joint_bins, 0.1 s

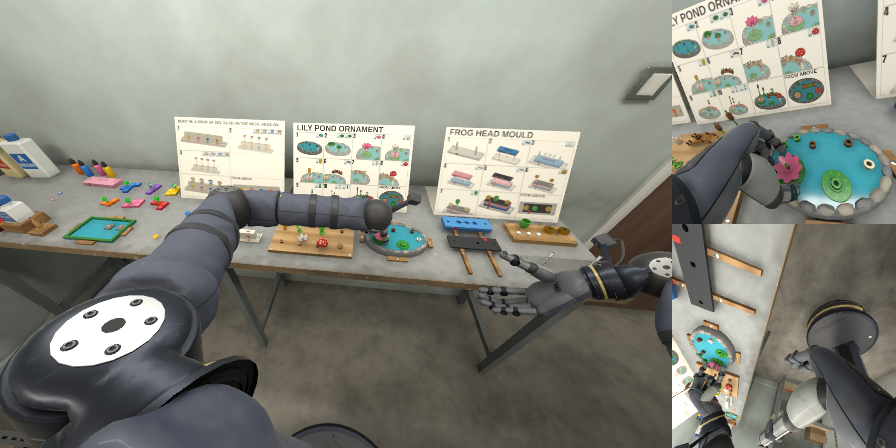R joints 54 29 -40 76 100 -93 117, 557 -62 129, -21 98 -4, -9 -6 -99, 96, tips 15 -12 123, 21 106 124, 4 106 125, -13 107 122, -28 104 102. L joints 70 46 -83 102 34 -81 119, 620 229 40, 27 -23 -93, -63 -78 1, 30, tips 14 -15 124, 15 -77 125, 7 -43 71, -10 -41 62, -22 -40 56. Torso joints 628. Base. Head 35 42. Camera 119 48 546, 61 43 -67, 57 -82 0

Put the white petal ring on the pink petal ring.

128 128 128 128 128 128 128 255 128 128 128 128 128 128 128 128 128 128 128 128 128 128 128 128 128 128 128 128 128 128 81 128 128 128 128 128 128 128 128 128 128 128 129 128 128 129 128 128 128 128 128 128
